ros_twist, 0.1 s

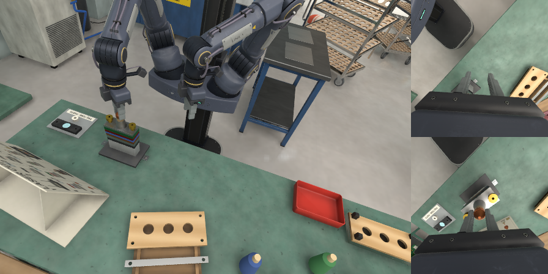R 524 -132 1005, 0 0 -100, 56 83 0, 25. L 432 87 1035, 0 -1 -100, 76 65 0, 39. Base. Camera 1032 253 1576, -68 -10 -73, -30 94 16

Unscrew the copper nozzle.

right_twist: {linear: {x: -0.003, y: -0.002, z: 0.003}, angular: {x: 0.00, y: 0.01, z: 2.09}}
right_gripper: {position: 0.000}
left_twist: {linear: {x: 0.000, y: 0.000, z: 0.000}, angular: {x: 0.00, y: 0.00, z: 0.00}}
left_gripper: {position: 0.039}
cmd_vel: {linear: {x: 0.000, y: 0.000}, angular: {z: 0.00}}
